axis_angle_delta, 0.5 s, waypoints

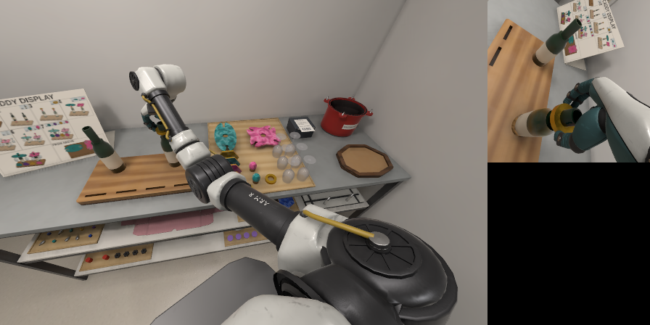R 697 -105 224, 11 -12 -99, 70 71 -1, 45, tips 16 17 125, 24 77 125, 6 77 126, -10 43 56, -22 42 51. Base. Head -35 45. Camera 86 -49 622, 54 -40 -74, -57 -82 3

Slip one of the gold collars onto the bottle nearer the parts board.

position: -0.1 0.0 -2.3; rotation: 0.24 -0.76 -0.60 0.8; gripper: 3.0; thumb: 0.0 1.8 -0.3; index: 0.0 -0.8 -0.1; middle: 0.1 -0.9 -0.2; ring: 0.0 -0.1 0.0; little: 0.0 0.0 0.0
base: 0.0 0.0 0.0
